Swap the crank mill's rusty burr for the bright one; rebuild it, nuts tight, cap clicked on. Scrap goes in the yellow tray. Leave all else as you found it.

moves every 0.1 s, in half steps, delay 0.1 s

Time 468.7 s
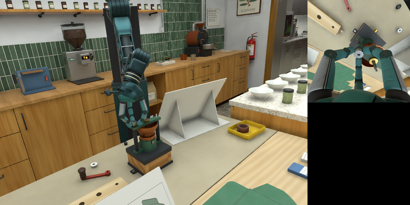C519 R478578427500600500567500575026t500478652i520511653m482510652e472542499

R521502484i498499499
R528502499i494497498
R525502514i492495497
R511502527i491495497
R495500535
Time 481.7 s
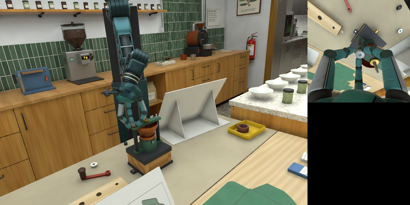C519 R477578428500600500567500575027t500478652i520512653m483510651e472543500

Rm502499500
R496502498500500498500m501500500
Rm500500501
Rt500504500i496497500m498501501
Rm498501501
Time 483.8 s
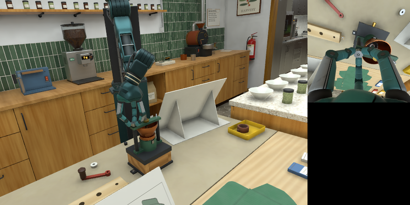C519 R477578428500600500592500539019t500482652i515508652m484509651e474539495

R500498498500512500500
hold
hold
R500498498500508500500
R500498498500516500500
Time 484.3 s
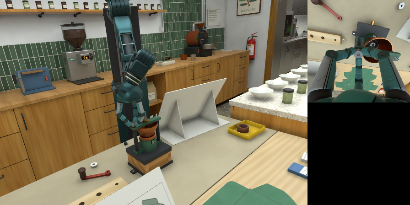C519 R478578428500600500594500534019t500482652i514508652m484509651e474539494

R500498498500518500500
R500498498500516500500
R500498498500512500500i471482477m529483479
R500498498500508500500i471482477
Ri471482477
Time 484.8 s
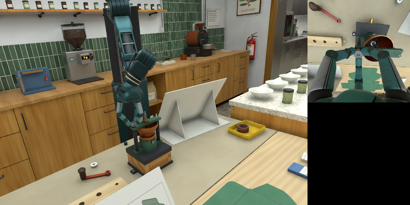C519 R478578428500600500597500523019t500482652i514508652m484509651e475538492

Ri471482478
Ri471482478
Ri472482478
Rt500519490i478486485m522486486
R500500498t500507497i492495496m508495496
Rt500499500i501500500m499500500
Rt500499500
R500500498t500498500i501501500m499501500
R500498500t500498500m498501500
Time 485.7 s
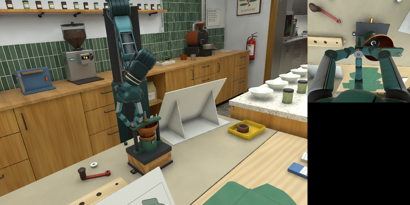C519 R478578428500600500598500522024t500479652i517510653m482510652e475538492

R500494500t500495500i505503500m496503500
R500482500i506503499
R500466502
R501446512492488501500i503501500
R505434526486474503500t500499500
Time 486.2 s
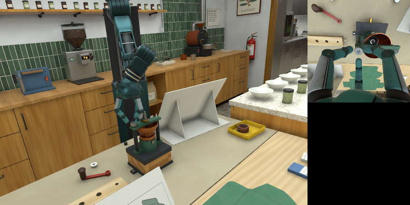C519 R478571428500600498597501524035t500474652i523513652m478513652e475537492

R507448556484466506500m499501501
R512472579490466505500
R514506597500468502500
R512532603508468501500
R510554600514468499500
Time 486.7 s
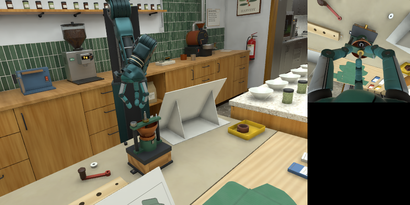C519 R481567448499600492586505551036t500474652i523513652m477513653e473547511

R507562592516468498500
R506568584512466499500
R506574580506462499500
R505582576502460500500
R503588572500460500500
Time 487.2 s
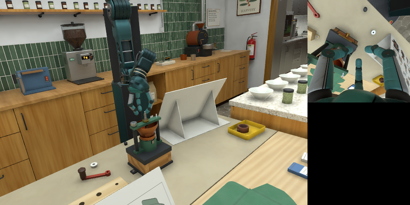C519 R482585470500600500566500575036t500474652i523513652m477513653e461551535

R502596566500460498500
R504600560500462498500
R505598552500466498500
R506590542500472500500
R505570530500482500500
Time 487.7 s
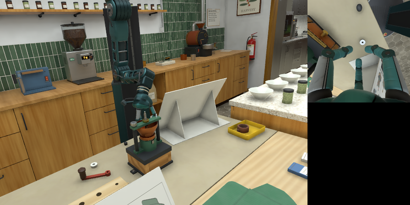C519 R483609484500600500539500592036t500474652i523513652m477513653e448549551

R504548518500488498500
R501524508
hold
R500500500
hold
R500502500
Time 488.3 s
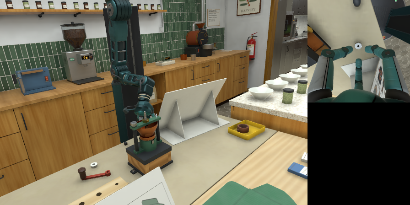C519 R484616487501600500534500594036t500474652i523513652m477513653e447548553

R500516498
R500532498
R500544498
R500550500498500502500
R500544500
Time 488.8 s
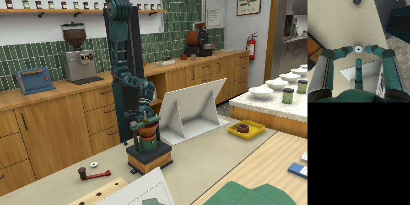C519 R484626487500600500534500594036t500474652i523513652m477513653e448549551

R502530500
R500514498
hold
R500500500
hold
Rt500502500i498499500m503498499
Rt500504500i496498500m505497499
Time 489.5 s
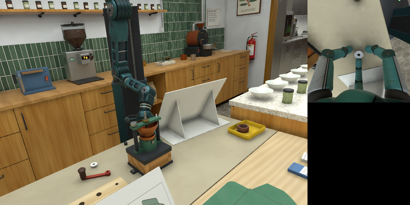C519 R484628486500600499534501594036t500474652i523513652m477513653e449549550

Rt500504500m505497500
Rt500504500i496498500m504498500
Rt500504500i496498500m504498500
Rt500504500i496498500m504498500
Rt500504500i496498500m504498500
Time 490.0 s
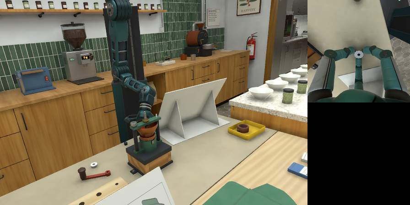C519 R484628486500600499534501594024t500480652i518510653m483510653e449549550

Rt500502499i497498498m503498498
Rt500505497i492495495m508495495
Rt500509495i487493493m513493492
R500498500t500510495i487492493m513492493
R500486500
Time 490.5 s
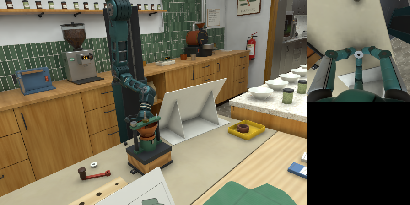C519 R484628486500600499534501594021t500481651i517510652m484509652e449549550

R500470500t500509496
R502448498500496500500
R503430494500492500500
R506414483500490500500
R510406475502486500500
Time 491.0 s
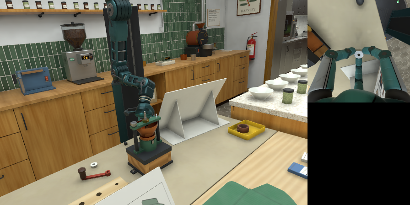C519 R484614485500600499530501595020t500482651i517510652m484509652e447549552

R517402464502484500500
R520408456500482500500
R523412448500482500500
R524416439500482500500
R526422433500482500500
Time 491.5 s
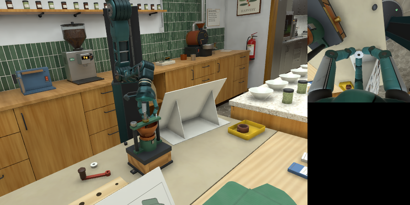C519 R489591473500600499515500599020t500482651i517510652m484509652e456551543

R527426429500482500500
R531432425500482502500
R531440423500484502500
R529454425500488500500
R525466431500490498500
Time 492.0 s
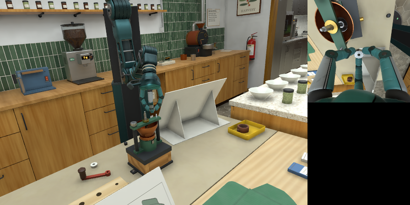C519 R497574454500600500500500600020t500482651i517510652m484509652e469550522

R519486450500492500500
R511502469
R505506487
R502502496498500498500
hold
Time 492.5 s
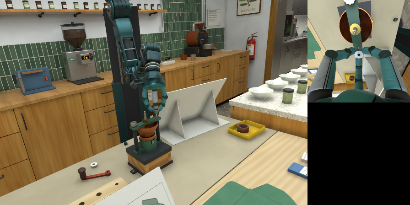C519 R500573446500600500497500600020t500482651i517510652m484509652e472548515

hold
hold
R502504500
R502508500
R502510500
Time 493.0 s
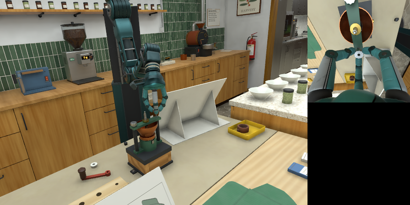C519 R500574446500600500497500600020t500482651i517510652m484509652e472548516

R500510500
R500510500
R500510500
R500510500
R500510500
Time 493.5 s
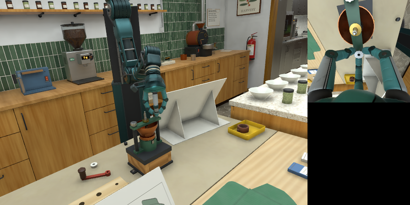C519 R500577446500600499497501600020t500482651i517510652m484509652e471548517

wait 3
R500502500t500505498i493496497m506497497
Rt500501500i499500500m501500500
Rt500499500i501500500m499500500
R500500500t500499500i501501500m499501500
R500500500
R500498498
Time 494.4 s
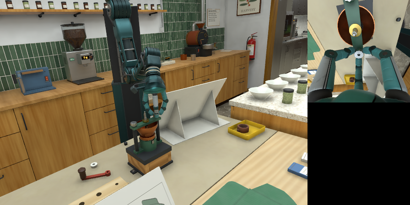C519 R500577446500600499497501600024t500480652i518511652m483510652e471548517

R501500490
R504502480
R516502480
R527502491i498499499m502499499
R527502511i495497498
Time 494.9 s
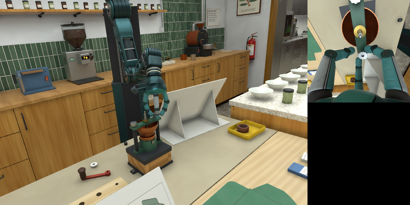C519 R502578443500600500497500600030t500480652i526515654m482510652e473547514

R523502526i490494497
R512502537i487493496
R498502536i486492495
R480500526i488493495
R465502515t500502499i497498499
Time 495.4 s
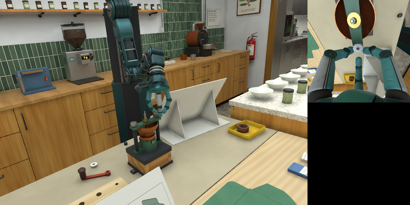C519 R503577450501600499496502600024t500475653i514508650m483510651e471549519

R454504504t500506498i503502502
R449504495t500510496
R459504488504502502500t500513495
R480500478t500513495
R501498468i501501500
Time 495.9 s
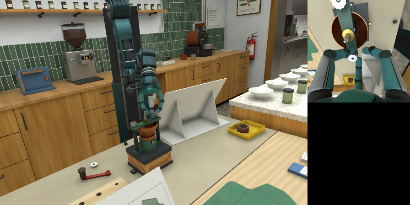C519 R495578448501600500496500600024t500483650i517510652m479512653e469549519

R516500460t500499501
R528500459t500496502m507496498
R531502469m512493496
R531502489m513492496
R529498511t500499501m509495497
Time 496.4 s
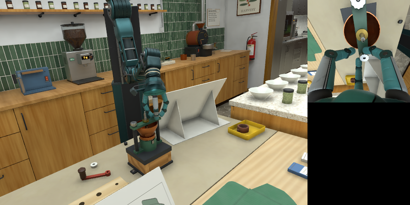C519 R501578441500600500497500600024t500481651i521512652m484509651e473547513

R527496531m501500500
R524500542i494496498m497502501
R517502545i489494497
R500502536i487493496
R478500524i490494497
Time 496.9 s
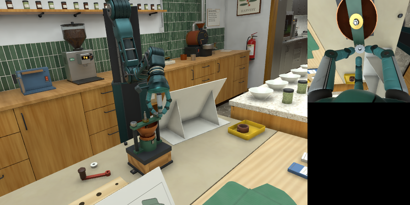C519 R504578450500600499496501600023t500478653i516509651m484509651e472549518

R461500512i498499499
R452502503t500504498i502501501
R445504495t500507497i504502501
R454504486t500513495
R476502476t500513495
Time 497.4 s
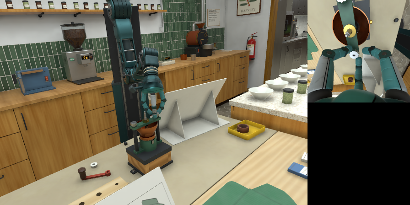C519 R495578448501600500496500600025t500481651i518510652m480511653e469549520

R501498466t500506498
R518500462t500499501
R530500459t500496502m507496498
R533502467m512493496
R531502487m513492495
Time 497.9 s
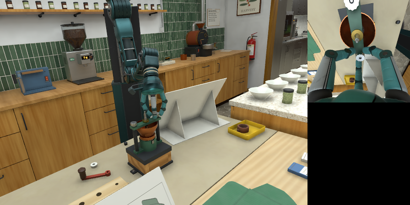C519 R500578441500600500496500600025t500480651i519511652m482510652e472547513

R529500511m509495496
R527496531m501500500
R524500542i494497498m497502501
R516500543i490494497m496502502
R500502536i488493496
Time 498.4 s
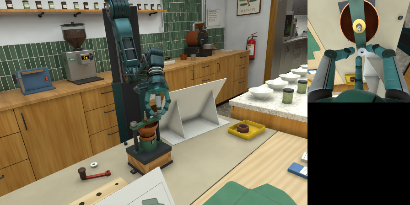C519 R504578449500600499496501600025t500480652i520512652m484509651e473548517

R480502524i490494497
R463502514i498499499
R452502503t500504499i502501501
R445504495t500508497
R454504486t500513496
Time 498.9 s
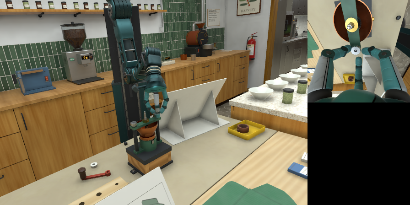C519 R498578449500600499496501600028t500472654i517510651m483510652e469549520

R476502476t500513495
R501498466t500506498
R518500460t500499500
R530500459t500496502m508496497
R533502467m512493496
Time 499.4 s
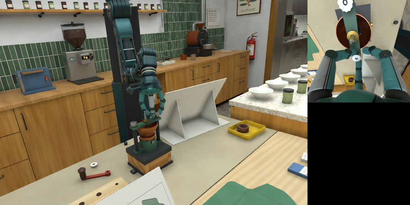C519 R499578443500600500496500600027t500481651i517510652m476514654e471548514

R531502489m513492495
R529500511m509495496
R527498531m501500500
R524500542i495497498m497502502
R517500545i490494496
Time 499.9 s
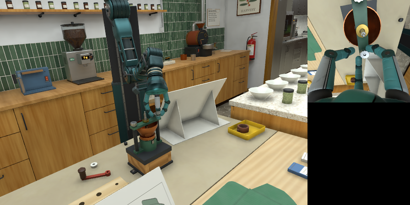C519 R503578445500600500497500600028t500480652i526515654m485508651e473548515

R502502536i488493496
R480502524i491495496
R463502512502500500500i499499500
R452502503i502501501
R445504495t500507498
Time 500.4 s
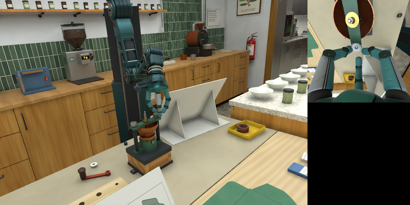C519 R501577449501600499495501600028t500470654i516509651m483510652e470549520

R454504486t500512496i502501501
R476502476t500513496
R501498466t500506497
R518500462t500499500m505497498
R530500459m507496497
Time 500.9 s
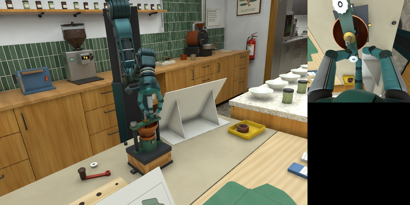C519 R497578445500600501496499600029t500482650i517510652m474515655e470548516

R531502467t500497501m512493495
R531502487t500498501m513493495
R529500511m509495496
R527498531m501499500
R522500542m497502502
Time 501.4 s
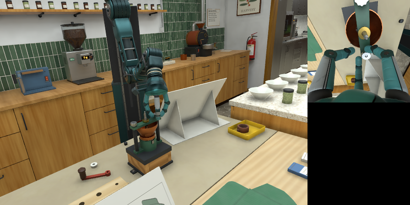C519 R502578444500600500496500600028t500480651i526515654m486508650e473547514

R512500537i490494496
R494502523i488493495
R480502500i490494496
R475502486
R477500486t500502499
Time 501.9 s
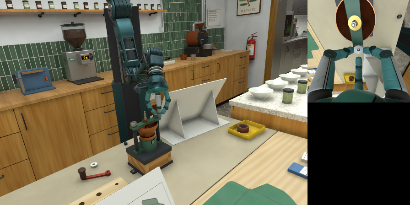C519 R502578448500600500496500600025t500477652i518510651m483510652e471548517

Rt500504499
R495500494
hold
Rt500503499i498499499
R505500487
